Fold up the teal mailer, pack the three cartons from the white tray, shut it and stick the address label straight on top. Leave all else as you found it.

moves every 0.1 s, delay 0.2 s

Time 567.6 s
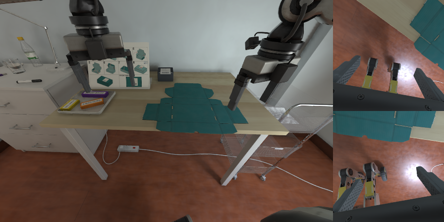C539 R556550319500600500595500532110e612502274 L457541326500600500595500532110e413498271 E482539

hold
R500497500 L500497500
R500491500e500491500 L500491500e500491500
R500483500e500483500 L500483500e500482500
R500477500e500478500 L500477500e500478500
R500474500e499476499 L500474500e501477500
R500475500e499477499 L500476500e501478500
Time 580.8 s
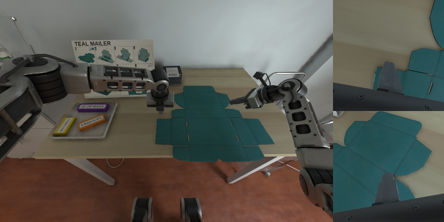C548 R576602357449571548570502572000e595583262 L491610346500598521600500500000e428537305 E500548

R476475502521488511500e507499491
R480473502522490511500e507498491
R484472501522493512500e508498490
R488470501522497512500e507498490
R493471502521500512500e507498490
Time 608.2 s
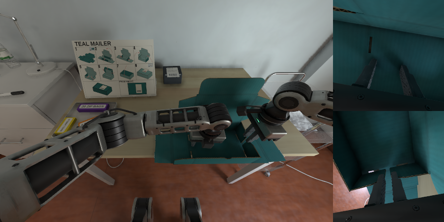C548 R577604307501600502499498600014e624540253 L532616307502599513600499492043e459567294 E500548

L476496509513525494500e451492506
L476496508513525494500
L476496508513525494500
L476496508512524494500
L474496508512524494500
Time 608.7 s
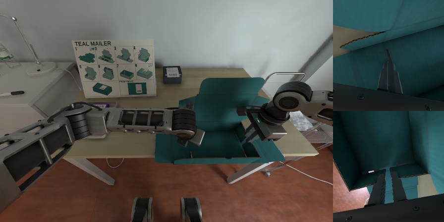C548 R577604307501600502499498600014e624540253 L519612312524592531585496448000e434564297 E500548

L467498509511522492500
L462501511508520490500e438483474
L467502517506519490500e451477478
L477501525504518491500
L490500532503516493500
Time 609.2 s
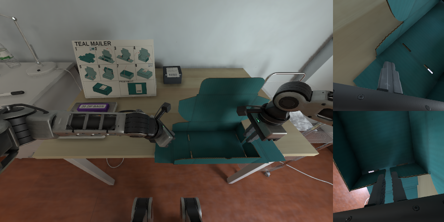C548 R577604308501600502499498600014e624540253 L502610316551579534555500417000e403558289 E500548

L502500534502514495500
L516500529501511498500
L526500520501507499500
L529500504500501500500
L526501490499495501500
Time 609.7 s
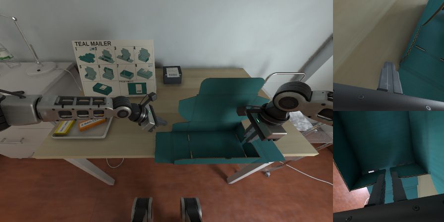C548 R576604307501600502499498600015e624540253 L498610331567571521530500405000e400546291 E500548

L516502478498489503500
L506502472498483505500
L506501470497477507500
L513501469495470508500
L524501473493465509500
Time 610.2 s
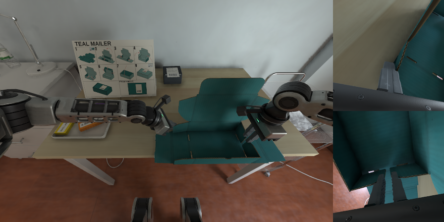C548 R576604307501600502499498600014e624540253 L508610325561574528542500409000e406552293 E500548

L535501480491463509500e576524512
L541501491490463508500e585516508
L542500502490463506500e583510500
L536501514492464503500e571503494
L528500526494465501500
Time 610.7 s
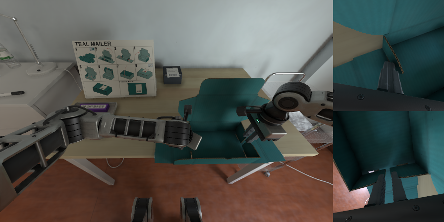C548 R576604307501600502499498600014e624540253 L522610313525586545588500452000e437567296 E500548

L516501523496475501500
L507501510498489500500
hold
hold
L499501481492501500500
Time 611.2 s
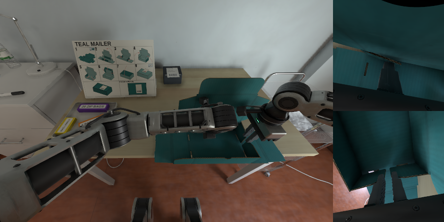C548 R576604308501600502499498600015e624540253 L534610321499591542600500502000e463567293 E500548

L495502459483502500500
L479502452479502500500e481514497
L461502458479501500500e462506506
L448502473481501500500e446492515
L441501485484501501500e439485514
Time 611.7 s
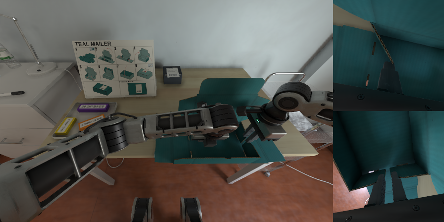C548 R576604308500600502499498600014e624540253 L530610307500597523600500500000e459570292 E500548

L444500490490500501500e443492504
L452501488e452499496
L464501482e464499495
L476501475e475494498
L489501470e490496500
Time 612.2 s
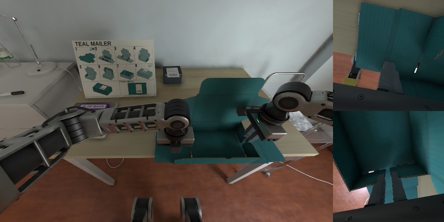C548 R576604308501600502499498600014e624540253 L502610297500600502600499501000e431567295 E500548

L501501468e505502500
L515501473e520498506
L526501482e529495509
L528501497e529496506
L525500511
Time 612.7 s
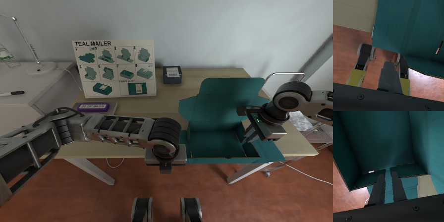C548 R576604308501600502499498600015e624540253 L498610282500600501600500500000e429566296 E500548

L516500524
L507500533
L508500537
L515501535
L528500528
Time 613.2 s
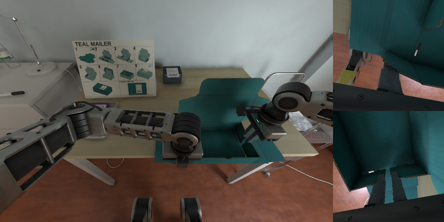C548 R576604308501600502499498600014e624541253 L508611289500600501600500500000e438563298 E500548

L538500518
L542501505
L540501493
L532501480e530498495
L523501474
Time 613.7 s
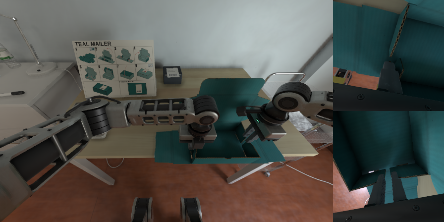C548 R576604307501600502499498600014e624541253 L524611300500600500600500500000e452561299 E500548

L513500482
hold
hold
hold
L500491511
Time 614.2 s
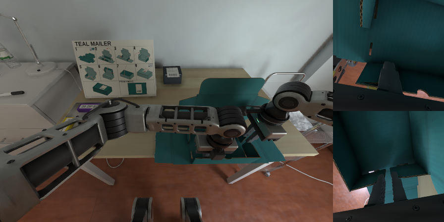C548 R576604307501600502499498600015e624540253 L534610292500600501600500500000e463560297 E500548

L498481521
L491471517500500499500
L483467505500500496500
L469478497502500490500
L457494494504500484500
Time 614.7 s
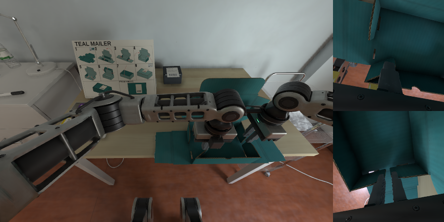C548 R576604307500600502499498600014e624540253 L531601297502600501600498500000e460557299 E500548

L451505493504501481500
L451511493504501481500
L452519494504502483500e415515466
L454524496504502484500e418509454
L455525496503502484500e422501444
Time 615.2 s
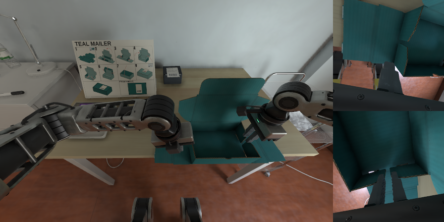C548 R576604307500600502499498600014e624540253 L507600294533594509594467497000e424564296 E500548

L455525496503502484500e429490437
L454525496504502484500e439479436
L457523497504502485500
L473514500502501491500
hold
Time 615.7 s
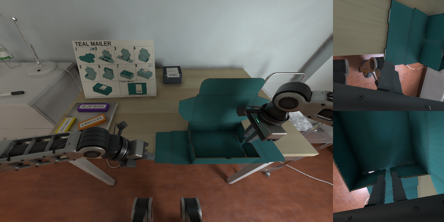C548 R576604308500600502499498600014e624540253 L482613291560579513580441490000e384561265 E500548

L500501501
hold
L502503501500500500500
L510516502500500498500
L519529502499499497500
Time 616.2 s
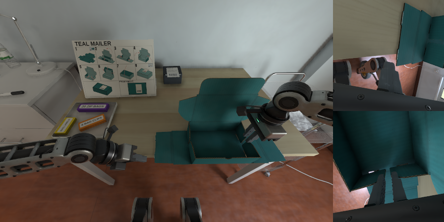C548 R576604307500600502499498600014e624540253 L477615291564575514577437489000e377556257 E500548

L524527502
L523514503500500499500
L515489503
L508468501
L509458501
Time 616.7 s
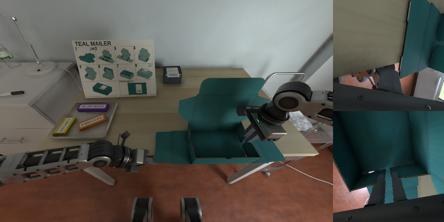C548 R576604307500600502499498600014e624540253 L487625292567573514574434489000e384566260 E500548

L514458501
L520460502499500500500
L524463503498500500500e518499528
L528467507495500502500
L531472511492500505500
